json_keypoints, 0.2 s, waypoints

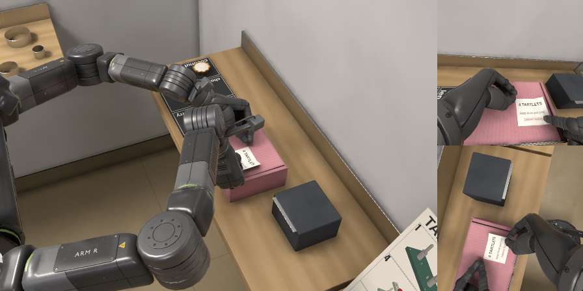R 595 -61 82, 46 52 -72, -10 -77 -63, 0, tips 17 46 122, 17 55 123, 6 43 69, -10 40 61, -21 40 55. L 653 20 87, 16 -65 -74, -97 -23 0, 0, tips 15 -41 124, 24 -50 125, 6 -48 124, -10 -41 61, -21 -40 55. Base. Camera 252 -737 985, 27 62 -74, 92 -39 1
{"right": {"points": [539.6, -123.6, 168.5, 595.6, -53.1, 88.6, 593.5, -68.5, 76.0], "thumb": [16.7, 45.8, 122.1], "index": [17.0, 54.9, 123.5], "middle": [6.4, 43.2, 68.9], "ring": [-10.1, 40.4, 61.0], "little": [-21.0, 39.9, 55.4]}, "left": {"points": [633.4, 98.5, 176.4, 642.9, 17.9, 87.4, 662.3, 22.6, 87.5], "thumb": [15.1, -40.6, 123.5], "index": [23.8, -50.0, 125.2], "middle": [5.6, -48.0, 123.7], "ring": [-9.9, -41.1, 60.7], "little": [-21.2, -40.3, 54.7]}, "base": [0.0, 0.0, 0.000]}

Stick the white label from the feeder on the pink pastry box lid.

{"right": {"points": [540.4, -123.4, 163.6, 595.7, -52.9, 83.1, 593.6, -68.4, 70.6], "thumb": [19.3, 71.8, 107.3], "index": [21.4, 31.1, 110.4], "middle": [6.5, 43.2, 65.9], "ring": [-10.1, 40.8, 58.3], "little": [-21.0, 39.8, 53.4]}, "left": {"points": [632.8, 72.2, 173.9, 641.9, -8.3, 84.7, 661.5, -3.5, 84.7], "thumb": [15.1, -44.6, 123.5], "index": [22.7, -48.5, 125.0], "middle": [5.5, -48.9, 124.4], "ring": [-10.5, -40.9, 60.8], "little": [-20.8, -40.3, 54.6]}, "base": [0.0, -0.1, 0.000]}
